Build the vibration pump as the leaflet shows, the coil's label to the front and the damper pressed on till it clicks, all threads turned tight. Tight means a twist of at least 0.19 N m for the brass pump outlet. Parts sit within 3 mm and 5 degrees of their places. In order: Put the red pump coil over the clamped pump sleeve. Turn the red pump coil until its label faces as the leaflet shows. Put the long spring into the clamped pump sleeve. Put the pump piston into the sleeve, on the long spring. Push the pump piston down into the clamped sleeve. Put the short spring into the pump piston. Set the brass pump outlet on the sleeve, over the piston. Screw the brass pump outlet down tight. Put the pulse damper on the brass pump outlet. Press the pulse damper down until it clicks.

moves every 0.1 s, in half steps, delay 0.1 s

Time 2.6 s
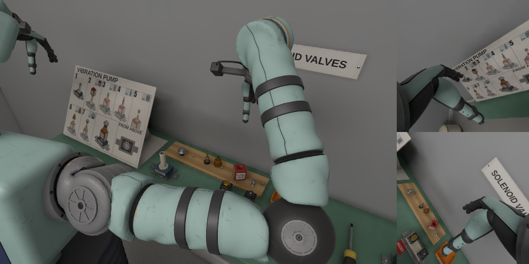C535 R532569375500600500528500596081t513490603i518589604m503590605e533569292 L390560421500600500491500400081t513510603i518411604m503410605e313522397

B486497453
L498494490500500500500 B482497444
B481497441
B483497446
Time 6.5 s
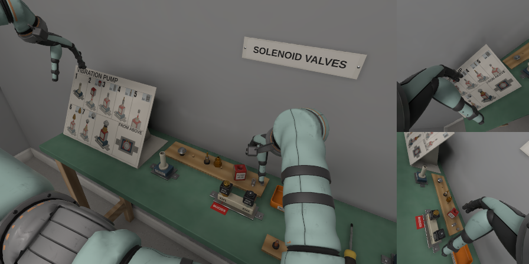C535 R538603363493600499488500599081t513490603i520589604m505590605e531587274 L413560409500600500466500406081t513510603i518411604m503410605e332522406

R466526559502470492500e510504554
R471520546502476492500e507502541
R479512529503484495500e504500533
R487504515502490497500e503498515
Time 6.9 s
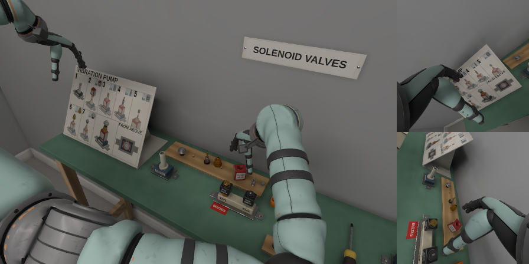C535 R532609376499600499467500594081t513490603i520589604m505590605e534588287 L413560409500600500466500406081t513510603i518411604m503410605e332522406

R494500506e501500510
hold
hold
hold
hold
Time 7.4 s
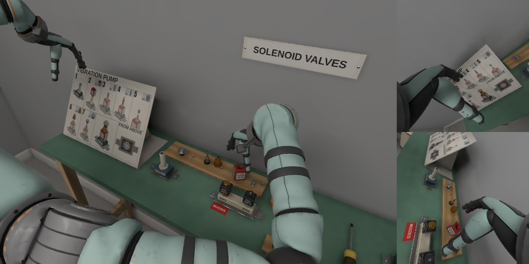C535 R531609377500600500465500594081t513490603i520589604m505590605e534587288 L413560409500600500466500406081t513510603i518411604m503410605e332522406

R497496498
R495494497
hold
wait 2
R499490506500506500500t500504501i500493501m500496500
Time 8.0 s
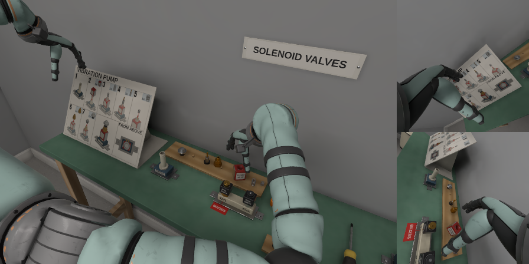C535 R531609377500600500465500594081t513490603i520589604m505590605e534587287 L413560409500600500466500406081t513510603i518411604m503410605e332522406

R503490515500512500500t500509501i500487501m500490500
R509512533501516498500t500512501i500488501m500488500
R514538547501518498500t500506500i500496500m500490500
R518554557500520500500t500504500i500497500m500495500
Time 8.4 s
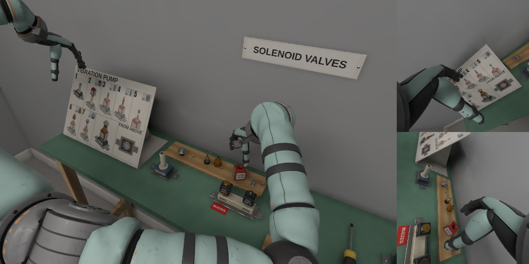C535 R533613384500600500476500597064t513500605i520576606m505578605e534590293 L413560409500600500466500406081t513510603i518411604m503410605e332522406

R518562561500520500500t500505500
R517558556501518498500t501522499i500490500m500490499
R514552545502516497500t500505500i500499500m500497500
R508540530504514498500t500496500i500502500m500501500
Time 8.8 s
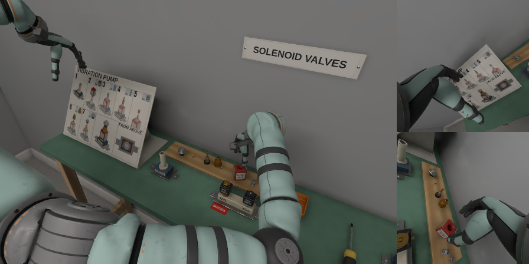C535 R537626396500600499489501599044t513513605i520570606m505570605e533598303 L413560409500600500466500406081t513510603i518411604m503410605e332522406

R503528515503512499500
R500514504
hold
R498498499
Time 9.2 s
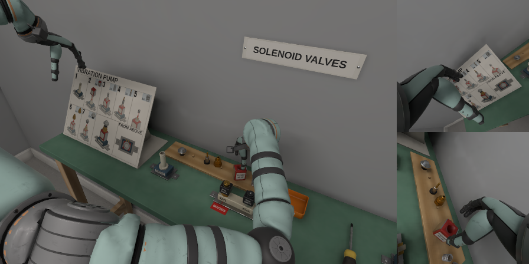C535 R538630398500600500494500600057t513504605i520574606m505574605e532600304 L413560409500600500466500406081t513510603i518411604m503410605e332522406

hold
R498498499
R500506496500498500500
R500514493
R499520495500498500500
R499524497
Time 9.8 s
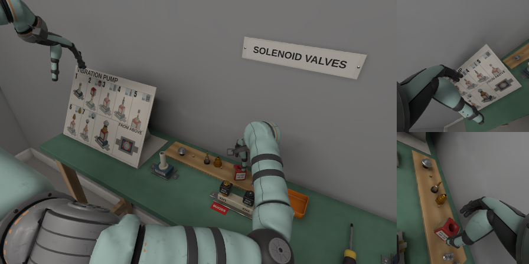C535 R538633397500600500493500600058t513504605i520574606m505574605e531602303 L413560409500600500466500406081t513510603i518411604m503410605e332522406

R498524499
R498520499
R498510499
hold
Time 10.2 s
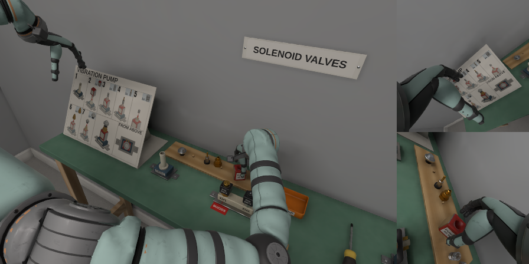C535 R538638397500600500493500600058t513504605i520574606m505574605e531604303 L413560409500600500466500406081t513510603i518411604m503410605e332522406

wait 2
Rt500504500i500497500m500495500
hold
Ri500496500m500495500
Rt500504500i500496500m500495500
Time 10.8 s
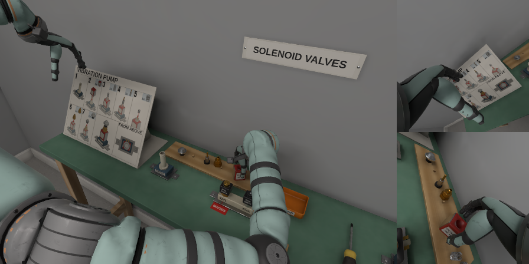C535 R538638397500600500493500600051t513507605i520572606m505570605e531604303 L413560409500600500466500406081t513510603i518411604m503410605e332522406

Ri500496500m500495500
Rt500503500i500496500m500495500
Rt500504500i500495500m500495500
Rt500504500i500495500m501500500
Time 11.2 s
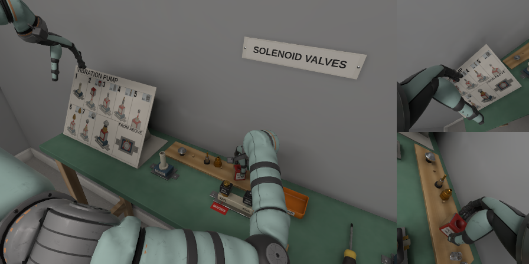C535 R538638397500600500493500600043t513511605i520567606m505565605e531604303 L413560409500600500466500406081t513510603i518411604m503410605e332522406

Rt500504500i500495500m500501500
Rt500504500i500494500m500501500
Rt500505500i500494500
Rt500505500i500499500
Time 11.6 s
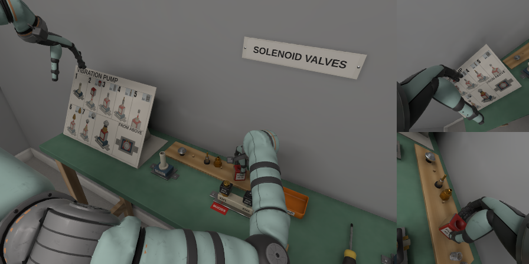C535 R538638398500600500493500600035t513516605i520562606m505565605e531604303 L413560409500600500466500406081t513510603i518411604m503410605e332522406

Rt500503499i500496499m500498499
Rt500510498i500493498m500495499
Rt501516496i499489497m500492498
Rt501518495i499489497m500493498
R498488499t502518496i498487498m500494499
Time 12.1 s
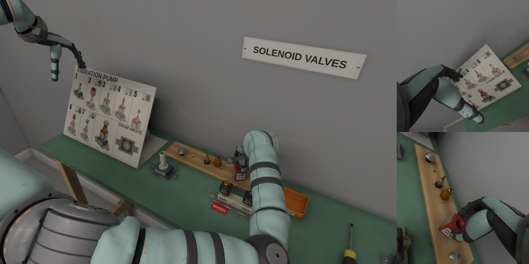C535 R538638397500600500493500600031t512518604i521562606m505560604e531604303 L413560409500600500466500406081t513510603i518411604m503410605e332522406

R498472499i498486497
R486456501500504500500
R467450502500510500500t502517496m499492498
R445452503500516500500
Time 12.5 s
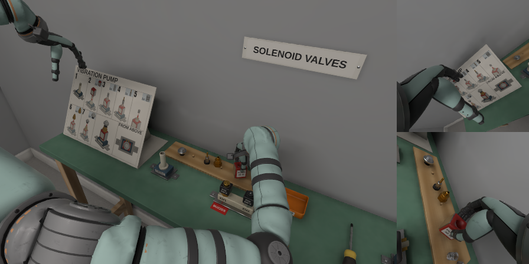C535 R537633398500600500495500600029t512518604i520560606m506561605e532601303 L413560409500600500466500406081t513510603i518411604m503410605e332522406

R422460508500518500500e501492514
R408466512500520500500
R405468513500520500500
R403470512500520500500
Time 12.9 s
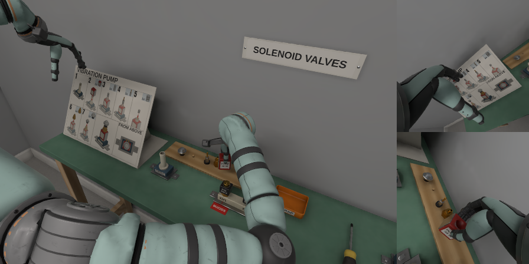C535 R520625400500600500510500600029t512518604i520559606m505560605e532598307 L413560409500600500466500406081t513510603i518411604m503410605e332522406

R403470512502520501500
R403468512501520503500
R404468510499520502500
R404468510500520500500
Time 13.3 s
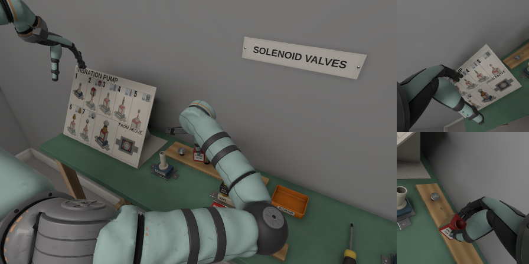C535 R502620402500600501523499597029t512518604i520559606m505560605e531595316 L413560409500600500466500406081t513510603i518411604m503410605e332522406

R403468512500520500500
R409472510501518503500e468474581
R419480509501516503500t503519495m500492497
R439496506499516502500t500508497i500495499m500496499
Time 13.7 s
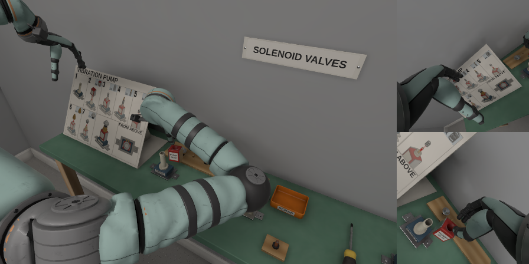C535 R479614405500600501538499592007t514532601i519550603m505554603e524587337 L413560409500600500466500406081t513510603i518411604m503410605e332522406

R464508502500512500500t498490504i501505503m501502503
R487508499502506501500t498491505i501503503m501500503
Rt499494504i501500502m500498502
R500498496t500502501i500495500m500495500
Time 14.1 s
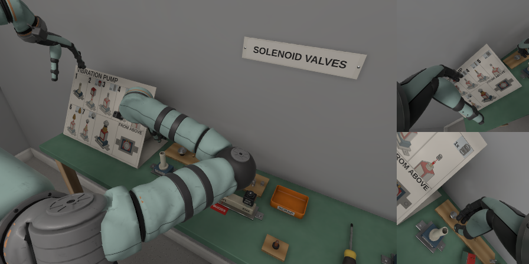C535 R472615406501600501545499589012t513528604i520552606m506553605e521586341 L413560409500600500466500406081t513510603i518411604m503410605e332522406

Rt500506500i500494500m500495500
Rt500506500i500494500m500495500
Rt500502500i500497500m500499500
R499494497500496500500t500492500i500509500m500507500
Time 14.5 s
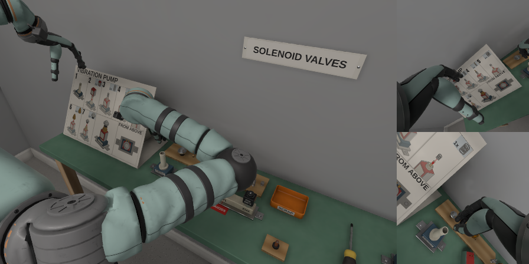C535 R472616406500600501545499589001t513533605i520545606m505547605e521586341 L413560409500600500466500406081t513510603i518411604m503410605e332522406

R501492498499490502500t500485500i500516500m500513500
R504490498498480503500t500481500i500520500m500517500
R507488495498474503500t500481500i500519500m500518500
R511492493497470505500t500484500i500515500m500515500
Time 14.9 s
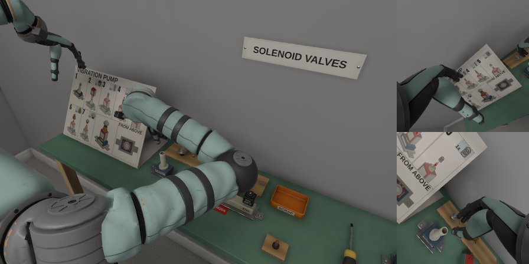C535 R472615406499600500537500593027t513520605i520559606m505559605e522587339 L413560409500600500466500406081t513510603i518411604m503410605e332522406

R517498491497466505500i500509499
R522504490497466505500
R525510489497466505500
R527514490497464505500i500501500
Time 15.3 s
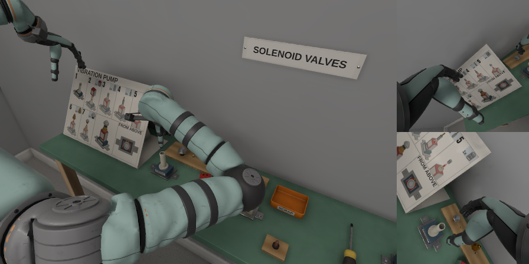C535 R476614405495600497513504599056t513505605i520574605m505574605e525592332 L413560409500600500466500406081t513510603i518411604m503410605e332522406

R527514490497464505500e505536468
R525514489497466505500
R525514489497466505500
R527514490497464505500
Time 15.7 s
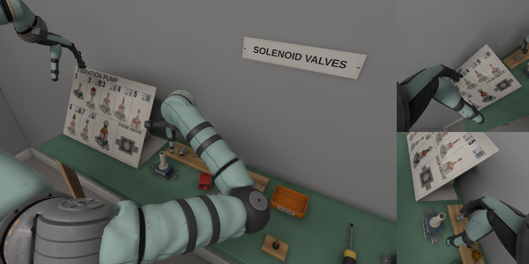C535 R483619402492599492483506598058t513504605i520575605m505574605e527600324 L413560409500600500466500406081t513510603i518411604m503410605e332522406

R527514490497464505500
R525514489497466505500
R525514489497466505500
R524514491497466505500
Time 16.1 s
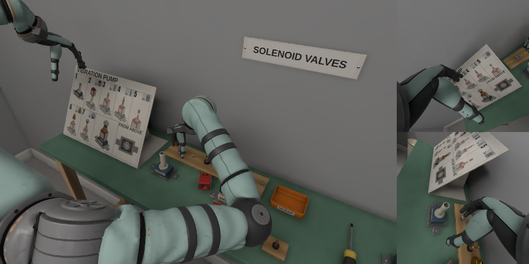C535 R489622400490599488457507590058t513504605i520575605m505574605e527603321 L413560409500600500466500406081t513510603i518411604m503410605e332522406

R524514491495464504500
R524514491496464502500
R524514491498466503500
R525514489497466505500e492508514
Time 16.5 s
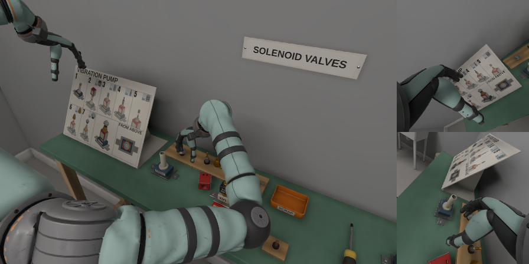C535 R493625398490598483437507577058t513504605i520575605m505574605e527604321 L413560409500600500466500406081t513510603i518411604m503410605e332522406

R525514489497466505500
R524514491495464504500
R524514491495464504500
R525514489498466503500
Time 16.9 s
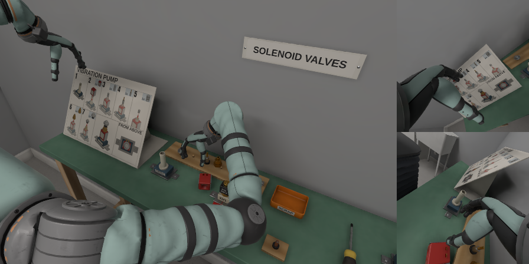C535 R500630396491597477416505555058t513504605i520575605m505574605e525604326 L413560409500600500466500406081t513510603i518411604m503410605e332522406

R525516489498466503500
R525516489495466504500
R524518491495466504500
R518516492498468503500
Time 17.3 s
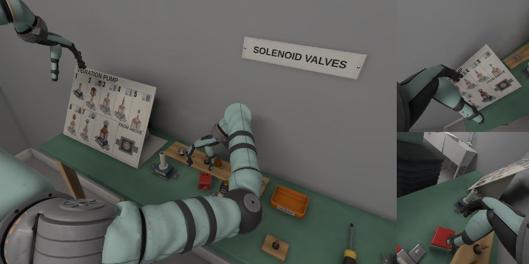C535 R505633394494596474406503534058t513504605i520575605m505574605e524603329 L413560409500600500466500406081t513510603i518411604m503410605e332522406

R510512494498470503500
R505508496496476502500
R499506497497484501500
R498502499500492500500
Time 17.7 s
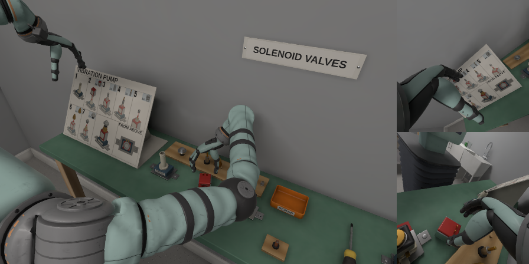C535 R509637393497595470401500511058t513504605i520575605m505574605e521601335 L413560409500600500466500406081t513510603i518411604m503410605e332522406

hold
hold
R498510496500500500500
R499522495
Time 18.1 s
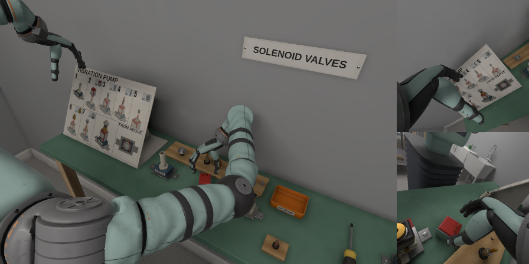C535 R509638393498595470400500508058t513504605i520575605m505574605e521601336 L413560409500600500466500406081t513510603i518411604m503410605e332522406

R500528496
R499528497
R499526497
R499520497
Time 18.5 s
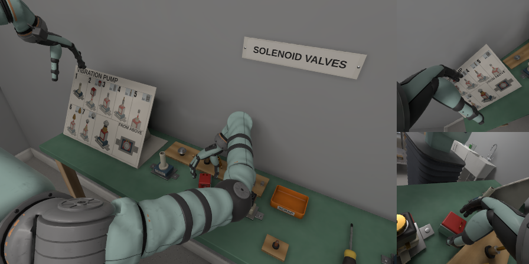C535 R509645392497595470400500508058t513504605i520575605m505574605e519605335 L413560409500600500466500406081t513510603i518411604m503410605e332522406

R498510499
hold
hold
hold
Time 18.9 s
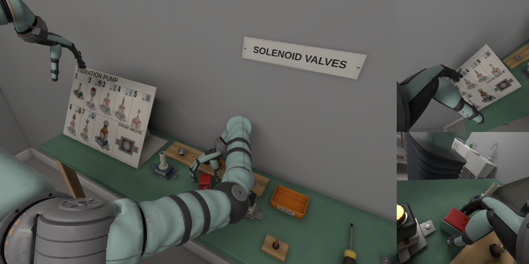C535 R509647393497595470400500508058t513504605i520575605m505574605e519606336 L413560409500600500466500406081t513510603i518411604m503410605e332522406

Rt500503500i500495500m500495500
hold
Ri500495500m500495500
Rt500503500i500495500m500495500
Ri500495500m500495500
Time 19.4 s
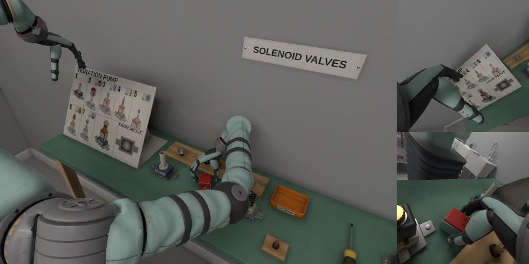C535 R509647393497595470400500508050t513507605i520569605m505569606e519606336 L413560409500600500466500406081t513510603i518411604m503410605e332522406

Rt500503500i500495500m500495500
Rt500503500i500495500m500495500
Rt500503500i500495500m500499500
Rt500504500i500495500
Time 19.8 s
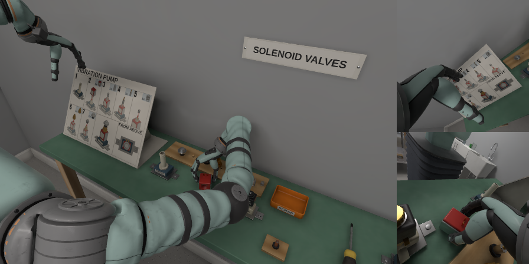C535 R509647393497595470400500508041t513510605i520563605m505563606e519606336 L413560409500600500466500406081t513510603i518411604m503410605e332522406

Rt500503499i500498499m500497499
Rt501513498i499494499m500492498
Rt501522495i499489497m500488496
R499488497t502525494i499487497m499488496
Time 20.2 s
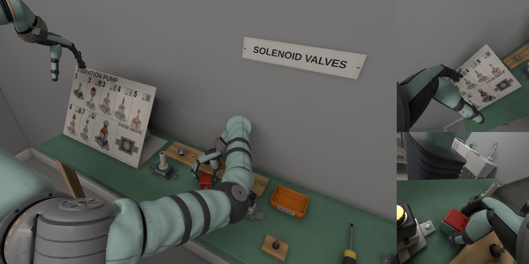C535 R509647393497595470400500508037t513512604i520562605m506562605e519606336 L413560409500600500466500406081t513510603i518411604m503410605e332522406

R499472497t502527494i498485497m499486496
R497462498505504496500
R495464497513508489500
R492470498518512485500e512516468
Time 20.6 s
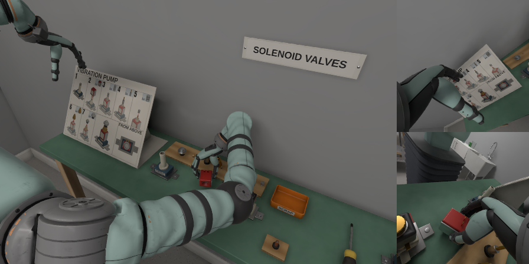C535 R508642393500597475401503511036t513512605i519561606m505561605e522604332 L413560409500600500466500406081t513510603i518411604m503410605e332522406

R485474498522516482500
R476474502523518481500
R469472505523518481500
R467472506523518481500
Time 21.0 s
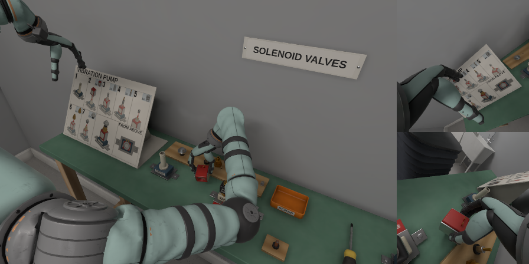C535 R504637394513599491404515526036t513512605i519561606m505560605e523609325 L413560409500600500466500406081t513510603i518411604m503410605e332522406

R467474506524518482500
R467478504524518482500
R467478504523518481500
R467478506523516481500e490518497
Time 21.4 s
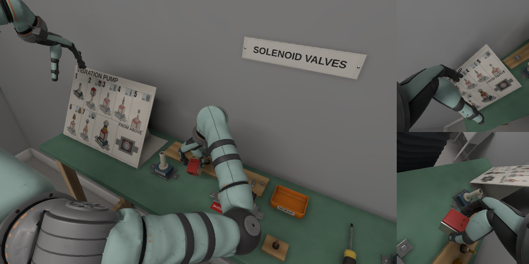C535 R498632396527596506412523542036t513512605i519561606m505560605e523612322 L413560409500600500466500406081t513510603i518411604m503410605e332522406

R467478506524516482500
R467478506524518482500
R467480506523518481500
R468480507523516481500
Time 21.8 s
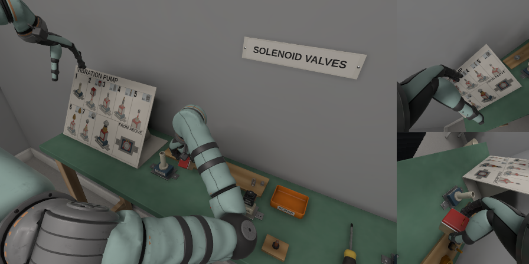C535 R492628398543589518423526558036t513512605i519561606m505560605e521615322 L413560409500600500466500406081t513510603i518411604m503410605e332522406

R468478507523516481500
R467478506524518479500
R467480506525518480500e479514525
R467480506524516482500e475518527
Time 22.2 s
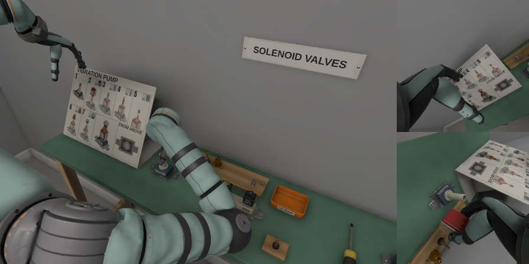C535 R485624401559577526435525572036t513512605i519561606m505560605e518617326 L413560409500600500466500406081t513510603i518411604m503410605e332522406

R468480507523516481500
R468480507523518481500
R466478508524518479500
R463478509524518479500
